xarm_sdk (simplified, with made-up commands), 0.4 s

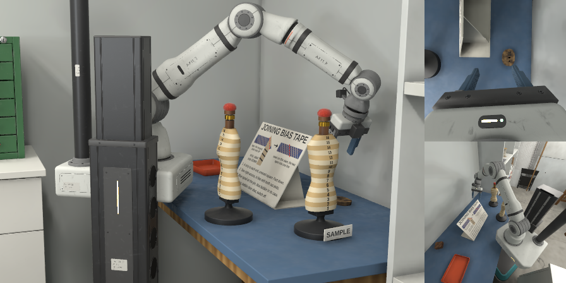R 75 -578 176, 36 28 -89, 61 -79 0, 74. Base. Camera -1707 -550 495, 97 19 -17, 19 -98 1
arm.set_servo_cartesian([74.7, -577.5, 175.9, -180.0, -27.0, 37.4])
arm.set_gripper_position(574)
base.move(0.0, 0.0, 0.0)

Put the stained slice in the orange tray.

arm.set_servo_cartesian([134.8, -596.7, 94.8, -180.3, -31.6, 32.6])
base.move(0.2, -0.1, 0.0)
